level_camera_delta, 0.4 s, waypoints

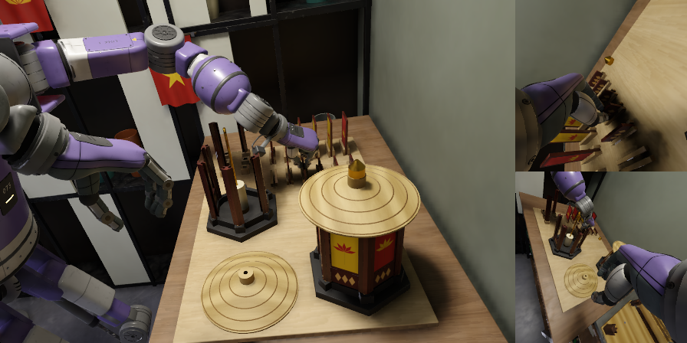R -208 279 372, 1 100 0, 77 -1 64, 34, tips 15 22 124, 21 72 125, 4 71 125, -12 72 122. L 48 511 803, 0 93 38, -100 0 0, 0, tips 15 -37 124, 16 -53 126, 7 -43 71, -10 -40 62. Base. Camera 564, -8 54 84, 99 15 0

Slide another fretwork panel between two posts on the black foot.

R500500500500500500501t500500500i500500500m500500500r500500500 L494428493498523499500t501492498i501509497m500500496r500499496 B500500500
